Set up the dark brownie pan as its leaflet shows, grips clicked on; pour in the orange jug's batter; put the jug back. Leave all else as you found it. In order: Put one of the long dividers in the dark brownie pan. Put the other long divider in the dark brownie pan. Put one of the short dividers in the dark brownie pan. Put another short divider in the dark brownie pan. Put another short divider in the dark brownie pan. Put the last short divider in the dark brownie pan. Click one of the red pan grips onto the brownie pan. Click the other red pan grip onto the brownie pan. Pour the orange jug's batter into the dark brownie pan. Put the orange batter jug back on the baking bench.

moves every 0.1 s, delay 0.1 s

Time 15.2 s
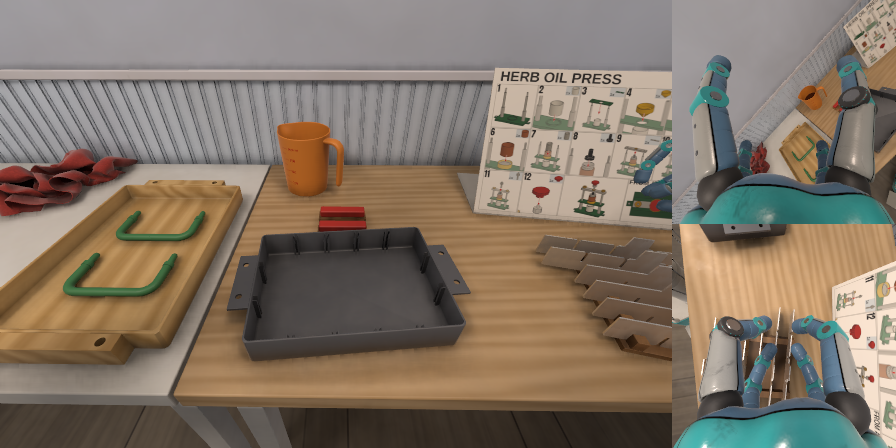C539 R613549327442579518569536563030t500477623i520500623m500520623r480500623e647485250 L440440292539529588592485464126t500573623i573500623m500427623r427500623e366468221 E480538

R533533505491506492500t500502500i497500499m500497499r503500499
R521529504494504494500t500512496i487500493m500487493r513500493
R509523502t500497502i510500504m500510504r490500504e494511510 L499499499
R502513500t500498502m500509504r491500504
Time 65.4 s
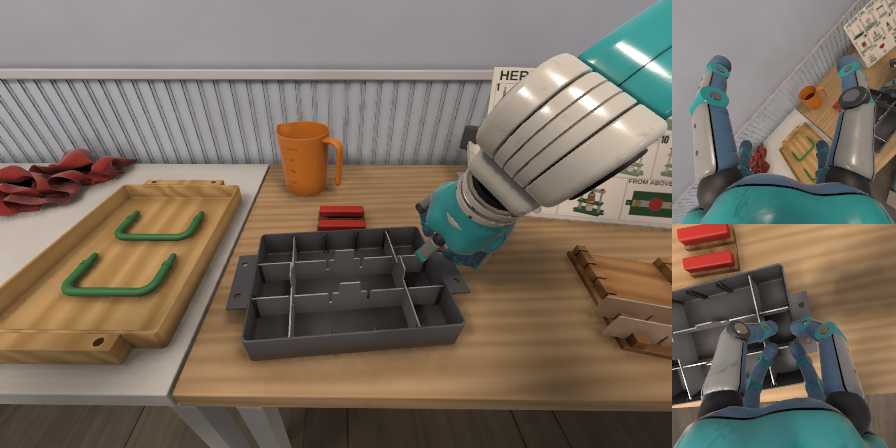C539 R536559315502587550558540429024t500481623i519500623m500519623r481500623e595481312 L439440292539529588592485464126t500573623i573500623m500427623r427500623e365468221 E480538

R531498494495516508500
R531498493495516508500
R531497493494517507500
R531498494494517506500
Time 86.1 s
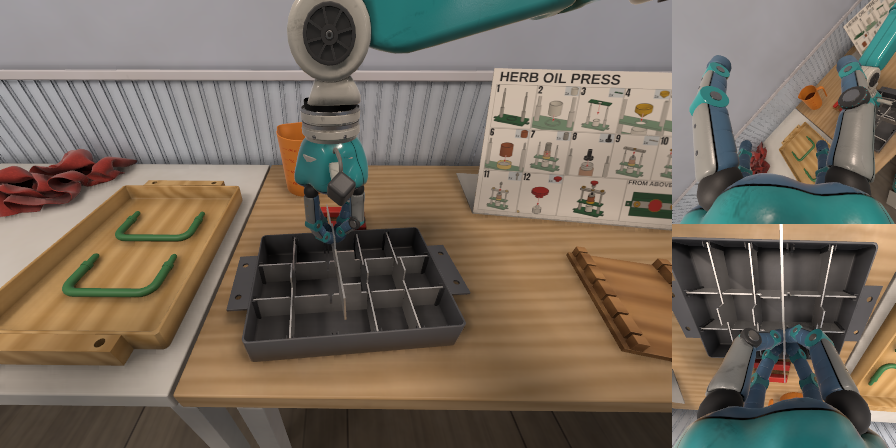C539 R497557316501600492423506564000t500494621i507500622m500507622r493500622e567484316 L439441292539529588592485464126t500573623i573500623m500427623r427500623e366468221 E480538

hold
R501500499t500525479i464501462m499463462r538501460
hold
hold
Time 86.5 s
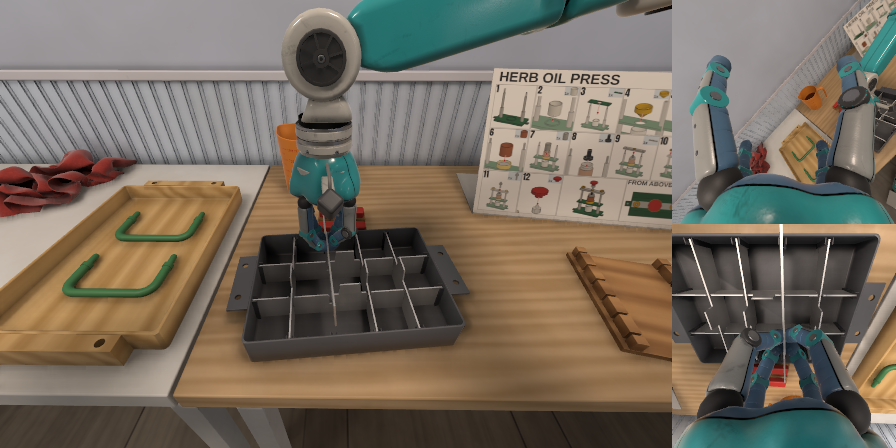C539 R496559316501600493423505564000t500494621i507500622m500507622r493500622e566485315 L439441292539529588592485464126t500573623i573500623m500427623r427500623e366468221 E480538

hold
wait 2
R500500499502501500500
R501500499503501500500
R501500499504501501500
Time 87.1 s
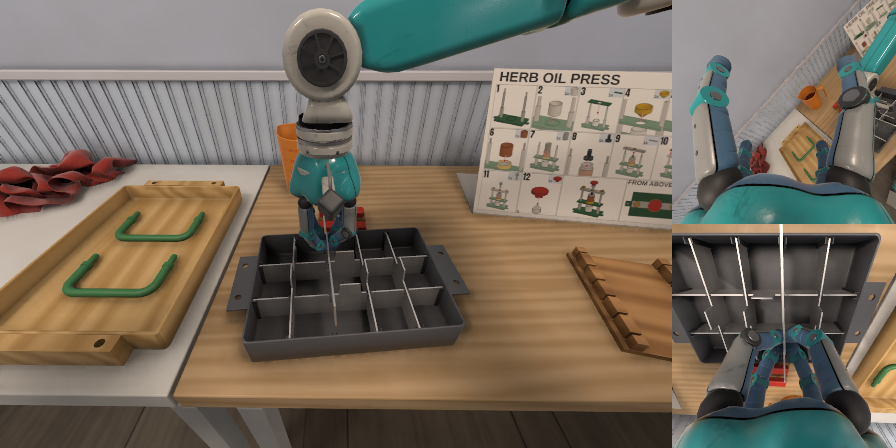C539 R497559316500600494424504564000t500494621i507500622m500507622r493500622e566485315 L439441292539529588592485464126t500573623i573500623m500427623r427500623e365468221 E480538

R501500500504501501500
R501500499503501501500
R501500499503501501500
R501503499
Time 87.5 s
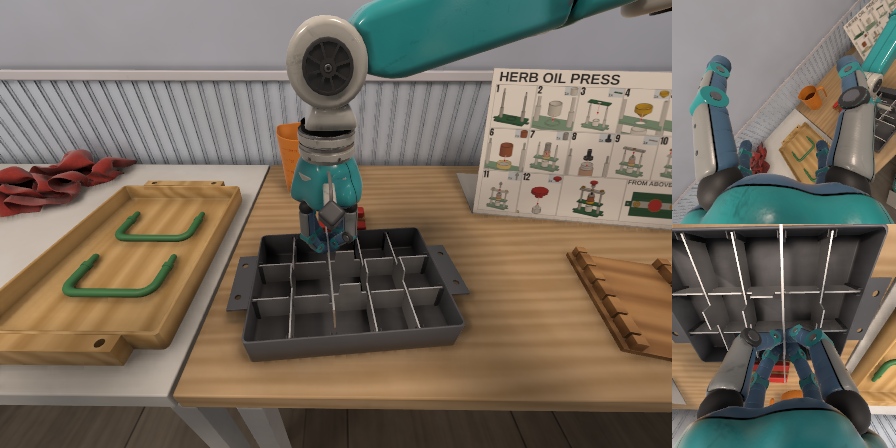C539 R497560316499600499425500566000t500494621i507500622m500507622r493500622e567485315 L439441292539529588592485464126t500573623i573500623m500427623r427500623e365468221 E480538

R501505498
R500505497
R500503497t499524480i464501462m499463462r538501459
R500503497
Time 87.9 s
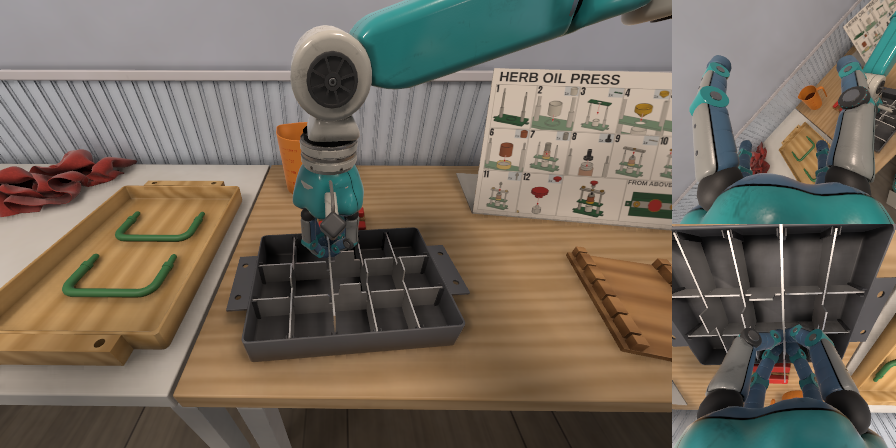C539 R497562315499600501425499566000t500494621i507500622m500507622r493500622e567486315 L439441292539529588592485464126t500573623i573500623m500427623r427500623e365468221 E480538

R500505499
R500509501498500500500t499524480i464501462m499463462r538501459
R500512502496500500500t499524480i464501462m499463462r538501459
R500514501t499524480i464501462m499463462r538501459
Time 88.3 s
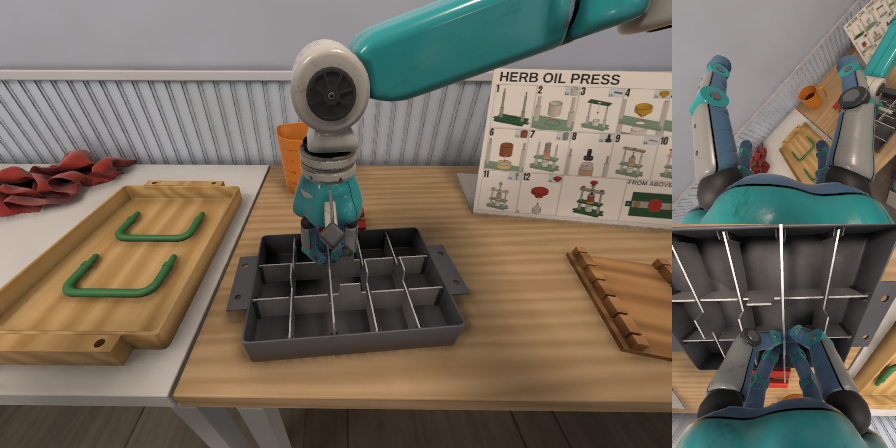C539 R497566315499600499425500566000t500494621i507500622m500507622r493500622e566489314 L439441292539529588592485464126t500573623i573500623m500427623r427500623e365468221 E480538

R500514500t499524480i464501462m499463462r538501459
R501512499t499524480i464501462m499463462r538501459
R501509499t499524480i464501462m499463462r538501459
R500506499t499524480i464501462m499463462r538501459
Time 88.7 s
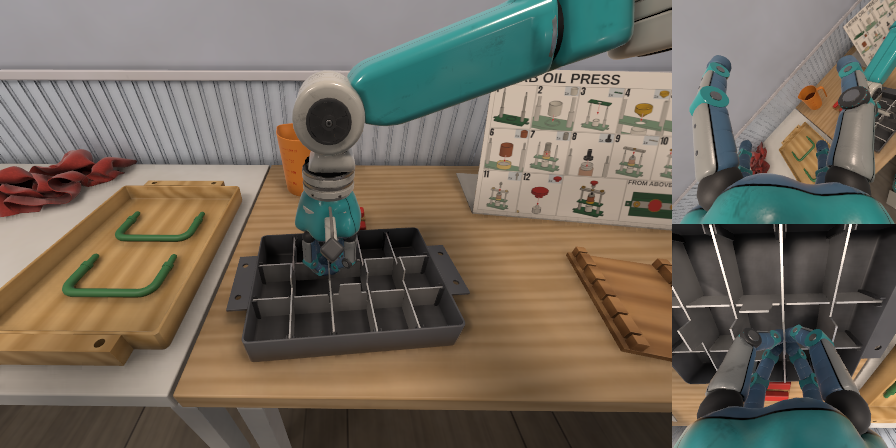C539 R497572316499600497425501566000t500494621i506500622m500507622r493500622e565493313 L439441292539529588592485464126t500573623i573500623m500427623r427500623e365468221 E480538

R500503499t499524480i464501462m498463462r538501459
R500501499t499524480i464501462m498463462r538501459
Rt499524480i464501462m498463462r538501459
Rt499524480i464501462m498463462r538501459
Rt499524480i464501462m498463462r538501459
